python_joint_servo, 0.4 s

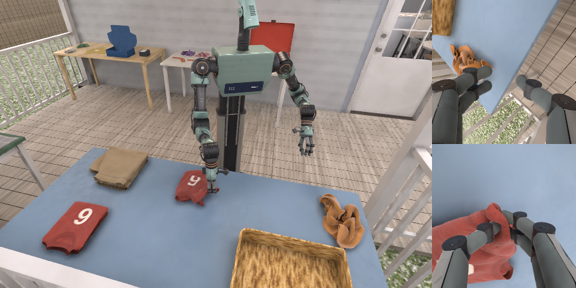R joints 17 5 90 6 -98 19, 536 -262 879, 14 2 -99, 94 -32 13, 0, tips 0 -11 145, 12 2 146, -12 3 147. L joints -20 38 131 32 -67 22, 440 280 961, 58 -18 -80, -81 0 -59, 32, tips 0 25 145, 12 -24 147, -12 -24 147. Torso joints 797. Base. Camera 1324 -424 1761, -79 17 -59, 21 98 1
right.servo_j([0.291, 0.088, 1.572, 0.113, -1.719, 0.331])
right.gripper.move(0.000)
right.move_thumb(0.000, -0.011, 0.145)
right.move_index(0.012, 0.002, 0.146)
right.move_middle(-0.012, 0.003, 0.147)
left.servo_j([-0.349, 0.666, 2.293, 0.550, -1.161, 0.385])
left.gripper.move(0.032)
left.move_thumb(0.000, 0.025, 0.145)
left.move_index(0.012, -0.024, 0.147)
left.move_middle(-0.012, -0.024, 0.147)
torso.move(0.797)
base.move(0.000, 0.000, 0.000)

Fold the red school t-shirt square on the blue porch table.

right.servo_j([0.210, 0.137, 1.835, 0.209, -1.694, 0.297])
right.move_thumb(0.000, 0.021, 0.124)
right.move_index(0.012, -0.023, 0.131)
right.move_middle(-0.012, -0.022, 0.131)
left.servo_j([-0.348, 0.665, 2.293, 0.550, -1.161, 0.384])
left.move_thumb(0.000, 0.025, 0.146)
